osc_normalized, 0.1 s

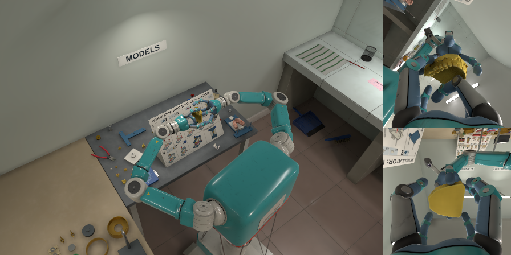R 436 -77 317, 15 99 0, -70 11 70, 94, tips 0 -54 123, 53 0 124, 0 54 123, -54 0 124. L 433 -64 317, -17 -99 0, 99 -17 1, 20, tips 0 -23 85, 40 0 124, 0 -56 123, -40 0 124. Base. Camera -296 696 1474, 46 -45 -77, -69 -72 2

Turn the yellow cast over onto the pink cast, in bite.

[0.000, 0.000, 0.000, 0.000, 0.000, 0.000, -0.40, 0.000, 0.034, 0.001, -0.027, 0.000, 0.000, 0.000, -0.025, 0.000, 0.023, 0.000, 0.001, 0.000, 0.000, 0.000, 0.000, 0.000, 0.000, 0.69, 0.000, 0.000, 0.000, 0.000, 0.000, 0.000, 0.000, 0.000, 0.000, 0.000, 0.000, 0.000, 0.000, 0.000, 0.000]
